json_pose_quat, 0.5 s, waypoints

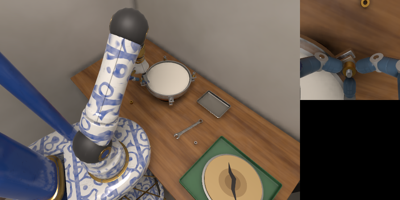R 306 378 882, -1 0 -100, -24 97 0, 23, tips 0 -20 131, 16 9 132, -18 10 132. Base. Camera 191 -252 1642, 13 54 -83, 94 -33 -7
{"arm": {"position": [0.306, 0.378, 0.882], "rotation": [0.004, 0.122, -0.992, 0.000], "gripper": 0.023, "thumb": [0.000, -0.020, 0.131], "index": [0.016, 0.009, 0.132], "middle": [-0.018, 0.010, 0.132]}, "base": [0.000, 0.000, 0.000]}

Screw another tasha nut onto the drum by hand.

{"arm": {"position": [0.219, 0.373, 0.904], "rotation": [0.006, 0.290, -0.957, -0.001], "gripper": 0.021, "thumb": [0.000, -0.019, 0.133], "index": [0.016, 0.010, 0.133], "middle": [-0.017, 0.010, 0.133]}}
